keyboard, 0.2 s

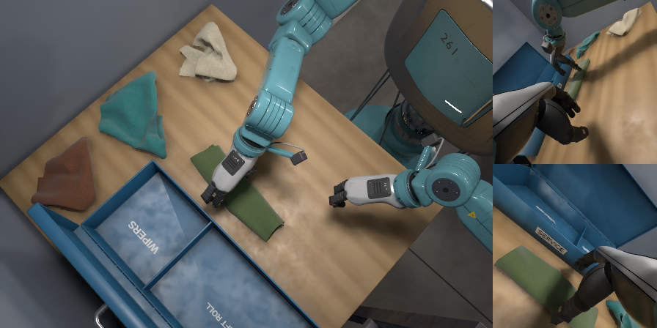R -22 858 215, 2 100 1, -76 2 -65, 96, tips 15 -9 124, 21 102 125, 5 102 126. L 223 819 179, 0 100 0, 100 0 1, 31, tips 15 -24 124, 21 -70 125, 4 -70 125. Base. Camera 1773, 1 96 29, 100 -1 0

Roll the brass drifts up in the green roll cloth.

R> f7 x1
